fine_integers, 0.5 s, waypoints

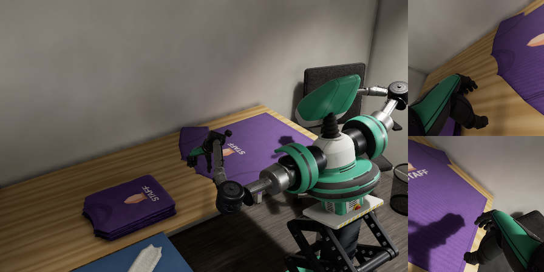R 516 -283 141, 0 0 -100, 100 0 0, 70, tips 15 4 124, 21 89 126, 4 89 125, -12 90 122, -27 91 108. L 469 391 137, -1 2 -100, -96 -26 0, 70, tips 15 -4 124, 21 -89 126, 4 -90 125, -12 -90 122, -28 -91 109. Base. Camera -885 1182 1209, 74 -44 -50, -53 -85 -4
51624,-28313,14063,-22176,-22239,-92,7003,1498,436,12440,2099,8939,12576,407,8940,12538,-1244,9004,12166,-2747,9124,10832,46911,39122,13717,-24892,18990,229,7027,1512,-429,12441,2093,-8922,12576,411,-8989,12533,-1240,-9023,12158,-2779,-9114,10857,0,0,0

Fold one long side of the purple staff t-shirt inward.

53437,-31811,3652,-22271,-22141,-102,7074,1511,406,12438,2096,8933,12579,406,8920,12536,-1248,8985,12166,-2746,9120,10834,54343,28496,3435,-21870,22410,205,7086,1525,-406,12439,2091,-8917,12578,406,-9024,12529,-1244,-9004,12158,-2795,-9134,10832,0,-5,-1
